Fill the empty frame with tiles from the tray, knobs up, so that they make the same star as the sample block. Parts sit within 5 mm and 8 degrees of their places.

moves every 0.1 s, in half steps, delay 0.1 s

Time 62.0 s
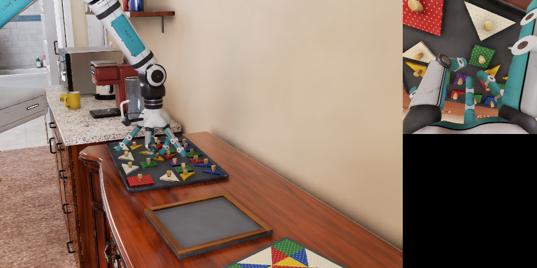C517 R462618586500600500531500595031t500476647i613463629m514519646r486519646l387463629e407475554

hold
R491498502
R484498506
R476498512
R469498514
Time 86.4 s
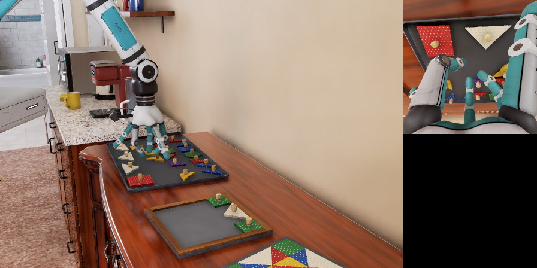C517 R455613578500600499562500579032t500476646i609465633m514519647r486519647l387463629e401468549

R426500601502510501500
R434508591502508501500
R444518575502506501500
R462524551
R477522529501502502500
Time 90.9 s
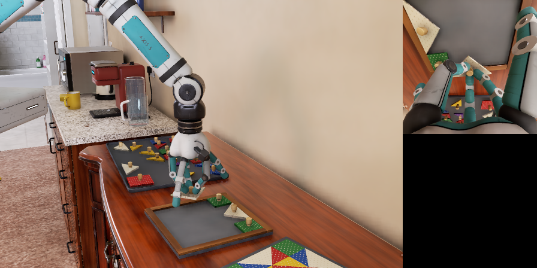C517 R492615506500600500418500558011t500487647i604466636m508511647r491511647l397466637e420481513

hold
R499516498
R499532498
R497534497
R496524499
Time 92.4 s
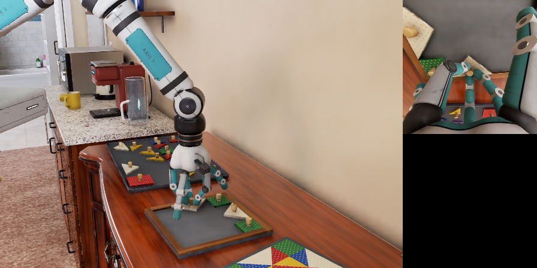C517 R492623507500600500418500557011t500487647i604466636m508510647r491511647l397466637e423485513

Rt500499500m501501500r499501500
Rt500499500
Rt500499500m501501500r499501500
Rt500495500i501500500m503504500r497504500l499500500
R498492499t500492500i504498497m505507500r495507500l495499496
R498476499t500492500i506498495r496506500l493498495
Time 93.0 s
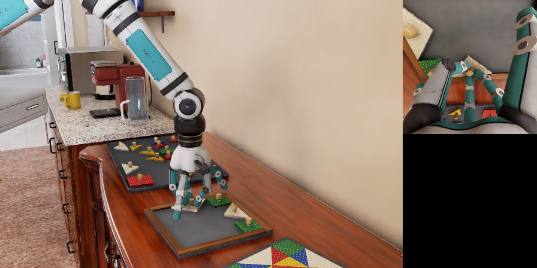C517 R492623506500600500418500557016t500484647i604466636m510512647r490513647l396466637e423486513

R497458503i506498495l494498494
R496450513500502500500t500498500i505498496l495498496
R497454532500506500500i503499497m500501500l497499497
R499474560500510500500
R499492583500512500500i502500498l499500499
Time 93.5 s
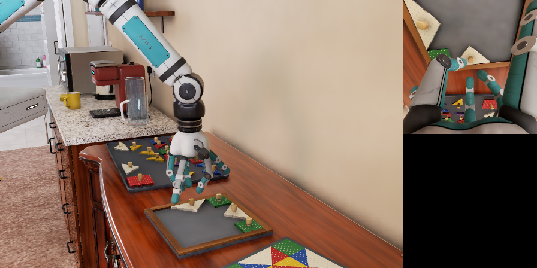C517 R492614510500600500419500559031t500476647i612464630m514518647r486519647l388464630e419480515

R499500604500514500500i502499498
R500498615500516500500i502499498
R497498618500518500500i504499496
R497498618502518501500
R499498618502518501500
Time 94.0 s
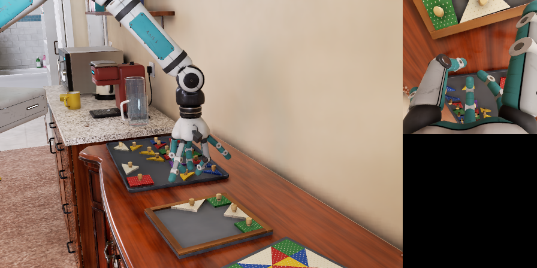C517 R492613539500600499428501570031t500476647i610464632m514519647r486519647l387463629e418480529

R499496618502518501500
R499496618501518498500
R497498618501516498500
R497498618502516501500
R497498618502518501500
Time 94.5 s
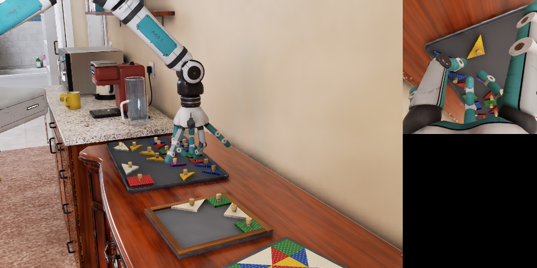C517 R492613568500600499440501580031t500476647i610464631m514519647r486519647l387463629e418484545

R499498618502518501500
R498500614500516500500
R497510601501516498500
R498518585502512499500
R498522558502508501500
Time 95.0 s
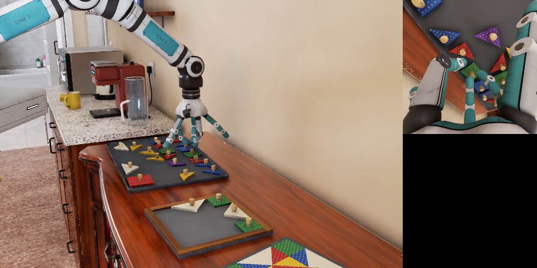C517 R491614603500600499455501589031t500476647i610464631m514519647r486519647l387463629e418495560

R497520530
R497512512502502499500
hold
hold
R499496498500500500500
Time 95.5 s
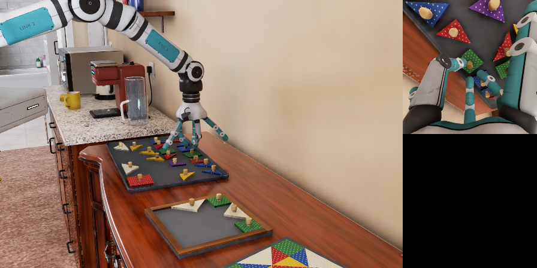C517 R491619612500600500459500591031t500476647i610464631m514519647r486519647l387463629e418501565

hold
hold
R497512497t500503500i502499498m498498500r502498500
R497526497t500505500m497496500r503496500
R497528497t500505500m497496500r503496500
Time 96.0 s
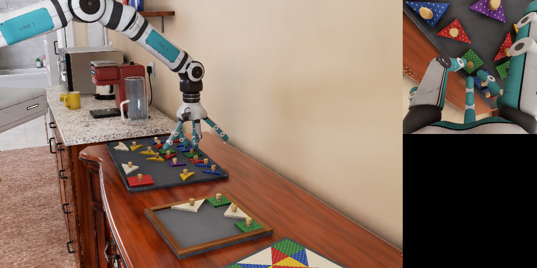C517 R491619612500600500459500591030t500477647i611464631m513518647r486519647l387463629e418502565

R498518499t500505500m497495500r503495500
R498508499t500505500i502499498m497495500r503495500
Rt500505500m497495500r503495500
Rt500505500m496495500r504495500
Rt500505500m496495500r504495500
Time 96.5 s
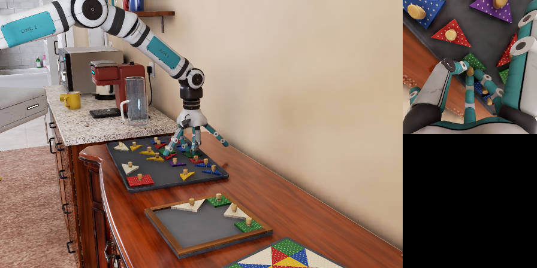C517 R491624612500600500459500591014t500485647i611464631m509512647r491512647l387463629e419505566

Rt500501499m499499499r504495499
Rt500504497m497496497r502497497l502500501
R497496497i498501502l505501504
R497476497i497501503m497497498r501499498
R497456497t500504498l503501503
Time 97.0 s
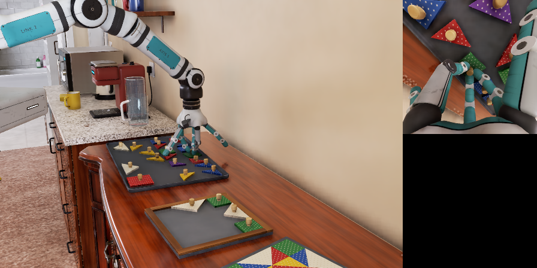C517 R491624612500600500459500591010t500486647i612464630m508510647r492510647l389464631e419505566

R496444486i497501502m498497498l503501503
R491444466l503501503
R489452436500502500500r502498498l504502503
R485464410500504500500i496501503
R483480387500504500500
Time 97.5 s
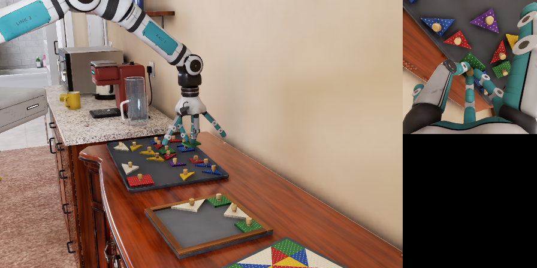C517 R490612605500600500460500591010t500487647i607465634m508510647r492510647l394465635e416493561

R481492373500504500500
R479498367499504502500
R479498367498504501500
R478498369498504499500
R480498369498504499500
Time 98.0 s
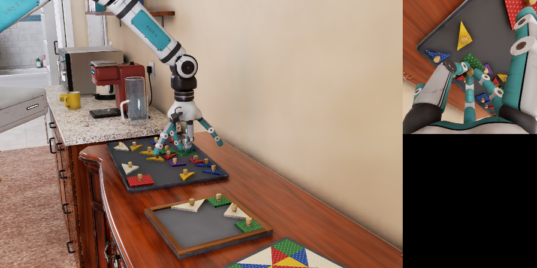C517 R486610571500600500463500593010t500487647i604466637m508510647r492510646l396466636e414479544

R480498369500504500500
R480498369500504500500
R479498367498506499500
R479496367
R478496369499504502500
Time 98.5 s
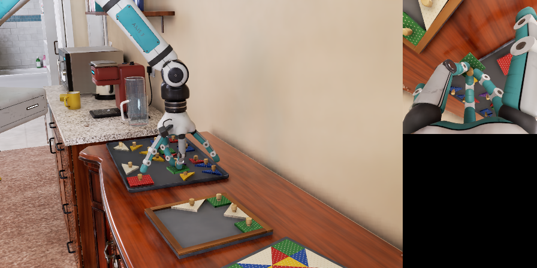C517 R482610535500600500467500595010t500487647i604466637m508510647r492510646l396466636e412472527

R480500371499504502500
R481510382498504499500
R484516399498504499500
R487522430
R494522457
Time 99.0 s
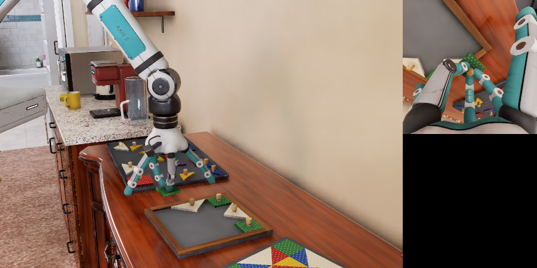C517 R477612502500600501471499596010t500487647i604466637m508510647r492510646l396466636e411471511

R497514480
hold
hold
hold
R498518499
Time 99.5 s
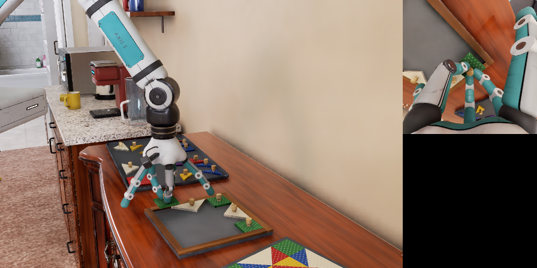C517 R477615497500600500471500596010t500487647i604466637m508510647r492510646l396466636e413474508

R498536499
R498536499m499496498r501498500
R498524499
R495512503
R493502504
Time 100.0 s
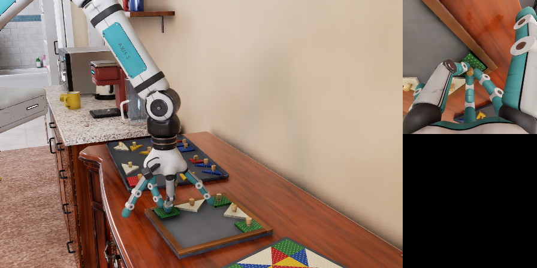C517 R477622497500600500471500596010t500486647i604466637m508510647r492510647l396466636e417478508

R493500504
R493500502
R494500500
R496500501
hold
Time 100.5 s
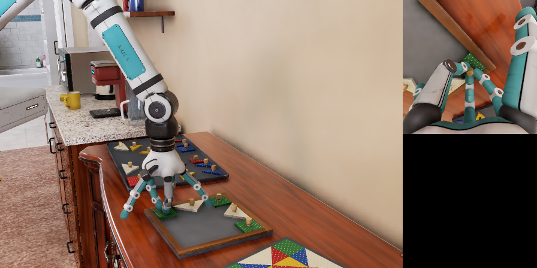C517 R476623498500600500471500596010t500486647i604466637m508510647r492510647l396466636e417478508

R496498499
hold
hold
Rt500503499m498497499
R499500498500502500500t500501500m499499500r501500500
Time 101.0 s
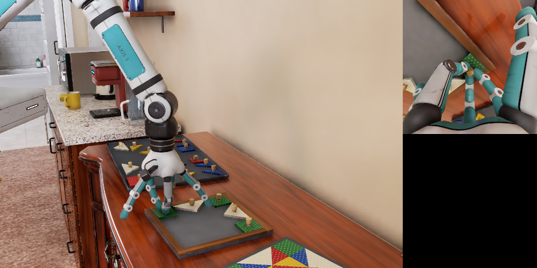C517 R476623498500600500471500596010t500486647i604466637m508510647r492510647l396466636e417478508

Rt500499500m501500500r500501500
Rm501501500
Rt500499499r499501499
Rt500499500r499501500
Rt500497500m502503500r498503500
R496490499t500494500i503499498m504506499r496506500l497499498
R496472499t500492500i506498495m505508499r495508500l494498496
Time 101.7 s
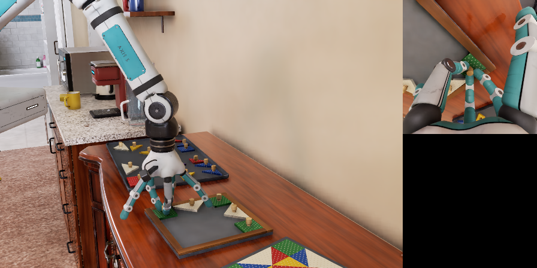C517 R476623498500600500472500596014t500484647i604466637m509512648r491512647l396466636e417478508

R494456505i507498494r496506500l493498495
R491448518t500497500i506498495m502504500l495498496
R482456541l497499497
R471478569
R460494593i501500499
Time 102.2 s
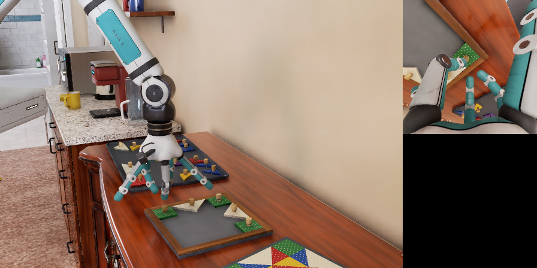C517 R474613503500600500472500596031t500477647i612463630m514519647r486519647l389464631e411471511

R453498611l497499497
R449498623
R447498624
R447498624i502499498
R447500624
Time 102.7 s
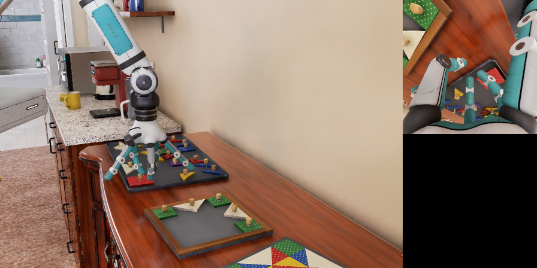C517 R461613533500600499472501596031t500477647i611464631m514519647r486519647l388464630e405465527

R449500625
R449498623502498501500i501500499
R451502617
R454512605
R464520585
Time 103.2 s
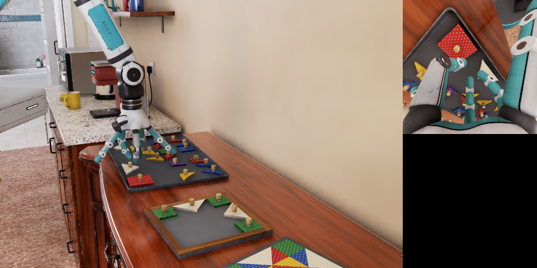C517 R447613567500600499471501596031t500477647i612464630m514519647r486519647l388464630e398464544

R477524556i502499498
R485520529
R495508511
Ri501500499
R499498498
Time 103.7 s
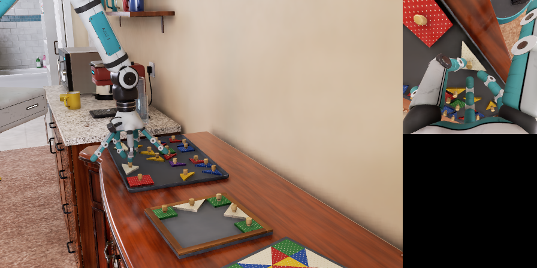C517 R441618581500600500471500596031t500477647i613463629m514519647r486519647l388464630e398467552

hold
R499506498t500503500m498497500r503497500l499500499
R499518498t500505500m497496500r504495500
R499526498t500505500m497496500
R499524498t500505500m497495500r504494499
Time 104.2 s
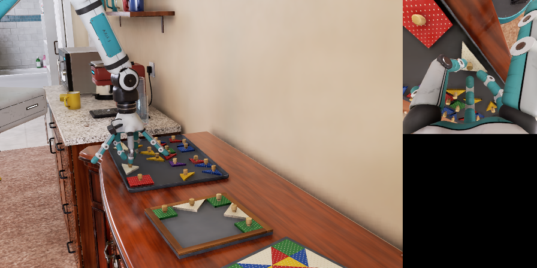C517 R442620581500600500471500596027t500479647i611464631m513518647r488517647l389464631e400469553

R497516497t500505500m497495500r504494499l498499498
Rt500505500m497495500
R496500499t500505500m496495500r503495500
Rt500506500m496495500r503496500
Rt500502499m499498499r501499499
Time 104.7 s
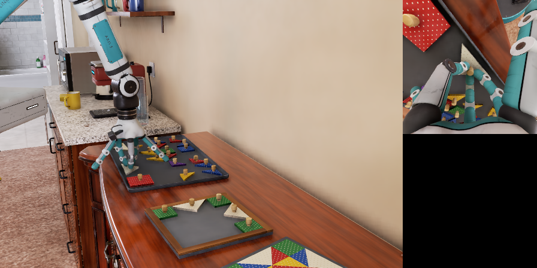C517 R442624580500600500471500596012t500486647i611464631m508511647r492510647l388464630e402471554

Rt500504497i500500499m498497497r502498497l501500501
Ri498500501l502501502
Ri498501502l503501503
R499496498l503501503
R499478498
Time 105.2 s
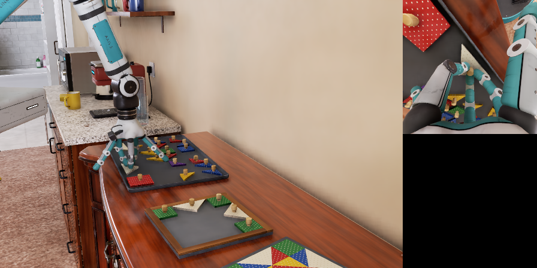C517 R441624581500600500471500596010t500487647i607465634m508511647r493510646l389464631e402471555

R499458498i500500499r502498499l502501502
R501446488
R506444473
R517452449500498500500
R528464425
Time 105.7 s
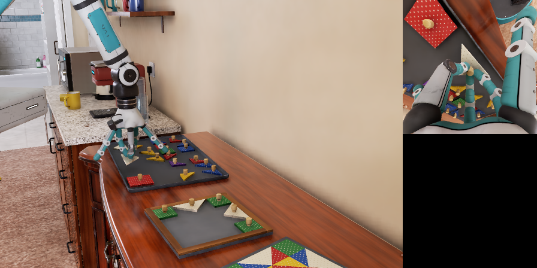C517 R442616579500600500471500596010t500487647i605466636m508511647r493510647l392465634e397465549

R537480402500496500500
R543492390
R543500383498496499500
R543500383498496499500
R545498384
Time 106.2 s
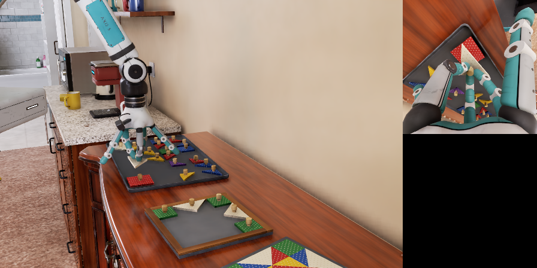C517 R453609552500600500468500595010t500487647i603467637m508511647r493510647l392465634e399462535

R545498384498496499500
R542498385
R542498385498496499500
R545498384
R545500384501496498500
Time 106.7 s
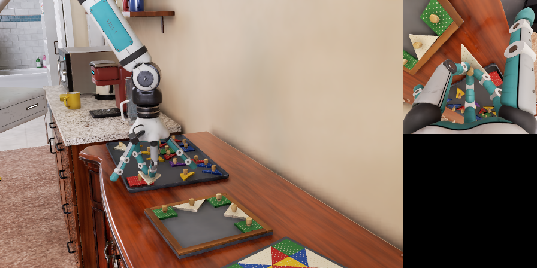C517 R466609521500600500465500594010t500487647i603467637m508511647r493510647l392465634e405465520

R542500385
R542500385498498499500
R539506395498496499500
R533514410
R523522436
